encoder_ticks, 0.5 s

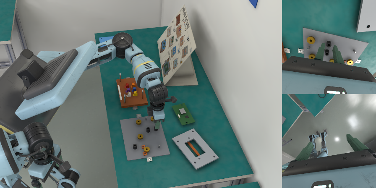R joints 29 131 36 121 142 -91 46, 328 -281 347, 0 0 -100, 0 -100 0, 110. L joints 131 51 -111 98 95 -76 73, 534 297 49, 0 0 -100, 46 -89 0, 27. Torso joints 362. Base. Camera 785 -789 1337, -21 68 -70, 96 29 0
2374,3543,2462,3426,3659,1012,2575,110,3542,2623,782,3166,3131,1180,2882,27,362,0,0,2048

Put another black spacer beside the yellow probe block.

2374,3543,2462,3426,3659,1012,2575,110,3510,2619,777,3159,3109,1206,2885,27,362,0,0,2048
